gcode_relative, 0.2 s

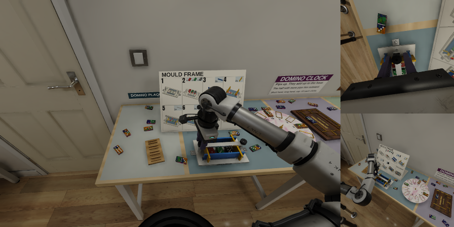R 606 -85 923, 1 1 -100, 96 28 1, 33. Base. Head 6 41. Camera 254 9 1386, 75 8 -66, 10 -99 0

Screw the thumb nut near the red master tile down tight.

G91 G1 X-0.3 Y0.0 Z0.2 A-0.7 B-0.5 C23.1 S32.7
